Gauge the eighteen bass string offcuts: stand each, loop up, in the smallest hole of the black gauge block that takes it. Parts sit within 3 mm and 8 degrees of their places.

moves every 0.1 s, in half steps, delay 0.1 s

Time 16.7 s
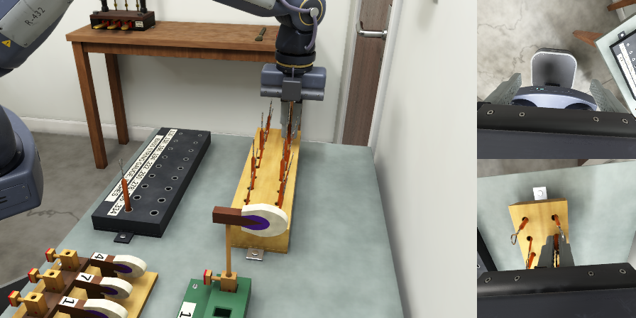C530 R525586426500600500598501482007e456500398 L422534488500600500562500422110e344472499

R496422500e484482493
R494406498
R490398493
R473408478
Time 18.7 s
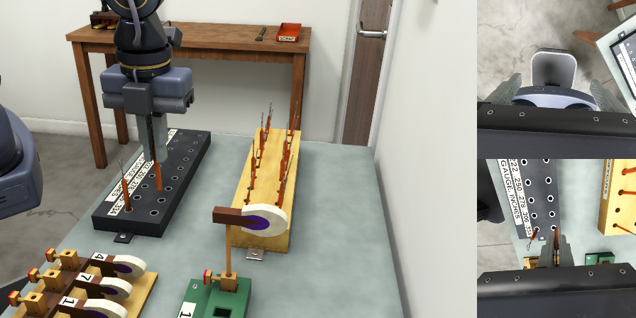C530 R469576377500600500598500482007e405472378 L421534488500600500562500422110e344472499

R494524498
R498510500
hold
hold
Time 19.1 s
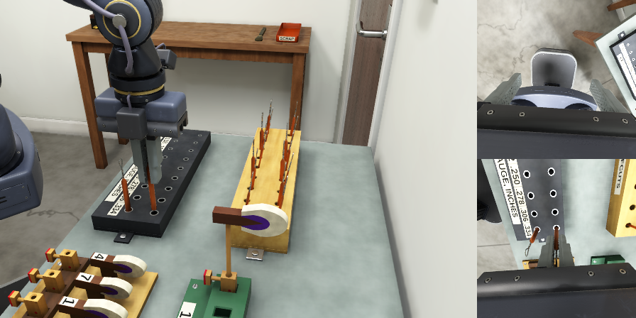C530 R468581377500600500598500482007e407473378 L422534488500600500562500422110e344472499

R498500500
R498502500
R496506500
R496508500
R498512500
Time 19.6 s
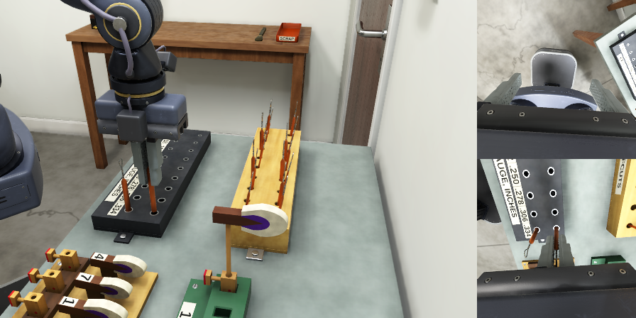C530 R468582377500600500598500482007e408473378 L422534488500600500562500422110e344472499

R498514500
R498516500
R498516500
R498514500
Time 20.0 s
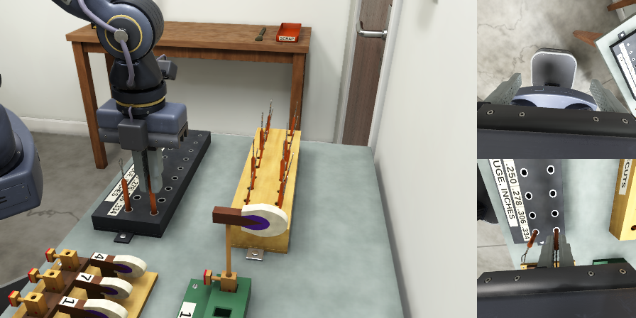C530 R468585376500600500598500482007e411474378 L422534488500600500562500422110e344472499

R498510500
hold
hold
hold
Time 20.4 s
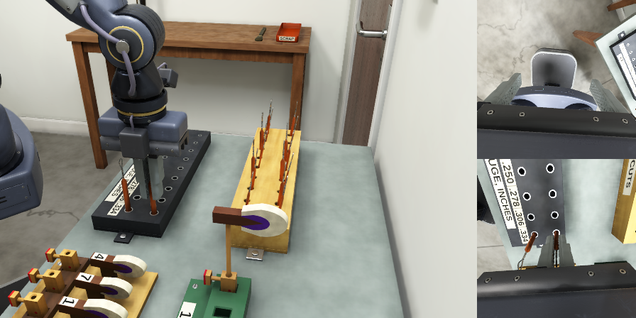C530 R468587376500600500598500482007e412474378 L422534488500600500562500422110e344472499

R498498500500500500517
hold
hold
hold
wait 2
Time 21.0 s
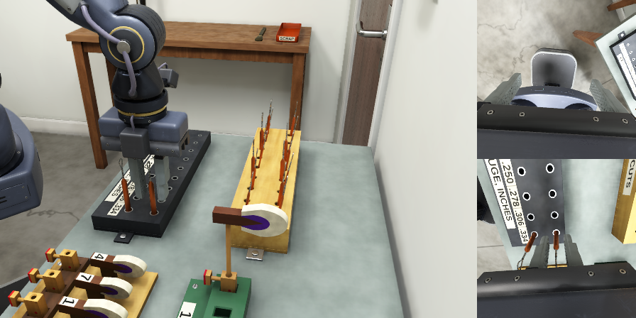C530 R468587376500600500598500482024e412474378 L422534488500600500562500422110e344472499

hold
hold
R496486502
R496472502
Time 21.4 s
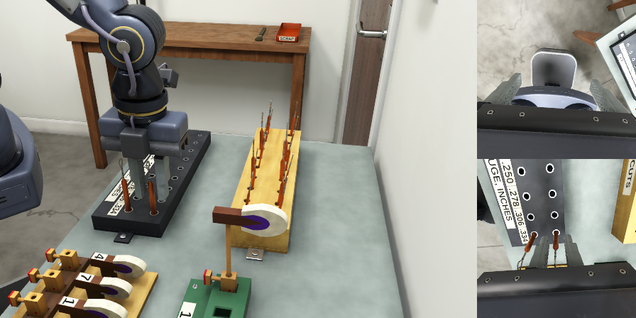C530 R468587376500600500598500482024e412474378 L422534488500600500562500422110e344472499

R498448500
R500426500
R510410505
R525404510
